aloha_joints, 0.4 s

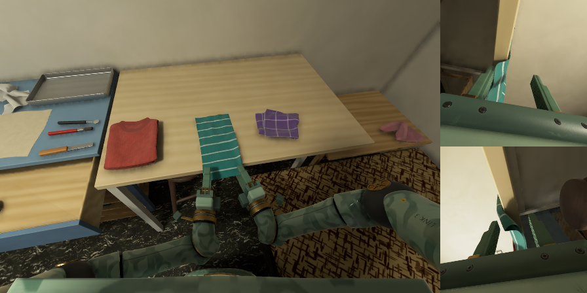R joints 52 22 -124 81 -34 -91 74, 457 -71 768, 92 38 -4, -4 -1 -100, 51. L joints 18 14 -76 81 -59 -84 46, 432 41 795, 100 -3 2, -2 0 100, 63. Torso joints 339. Base. Head 0 54. Camera 139 0 1366, 59 0 -81, 0 -100 0
[0.319, 0.252, -1.331, 1.406, -1.027, -1.460, 0.799, 0.57, 0.915, 0.384, -2.172, 1.413, -0.594, -1.597, 1.291, 0.46, 0.339, 0.000, 0.000, 0.000, 0.001, 0.942]

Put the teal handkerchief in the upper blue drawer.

[0.314, 0.269, -1.326, 1.469, -1.013, -1.464, 0.754, 0.57, 0.915, 0.384, -2.172, 1.414, -0.594, -1.597, 1.291, 0.46, 0.339, 0.000, 0.000, 0.000, 0.001, 0.942]
